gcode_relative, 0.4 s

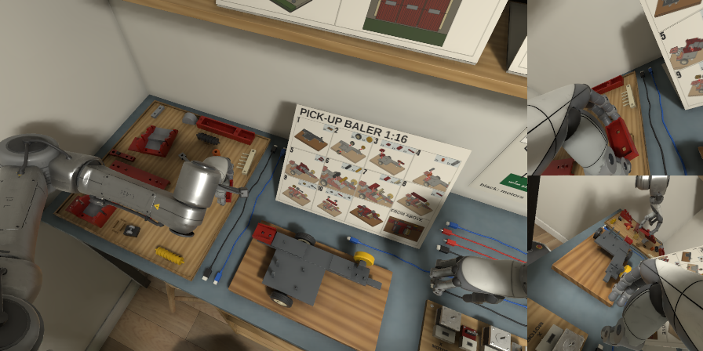R 633 -249 149, 0 1 -100, -23 97 1, 40, tips 14 23 134, 25 79 135, 6 79 135, -11 79 131. L 540 316 128, 0 0 -100, -81 -59 0, 58, tips 12 -13 134, 26 -87 135, 7 -87 135, -11 -46 60. Base. Camera 274 -42 852, 42 35 -84, 61 -79 -2

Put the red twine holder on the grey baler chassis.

T1 G91 G1 X0.1 Y-0.3 Z-0.1 A0.0 B0.0 C0.0 S39.7
T2 G91 G1 X-32.8 Y-93.0 Z8.6 A0.1 B-0.2 C-8.8 S43.1
T2 M100 (thumb) 0.0 3.6 1.0
T2 M100 (index) 0.3 -1.5 -0.2
T2 M100 (middle) 0.5 -1.1 0.8
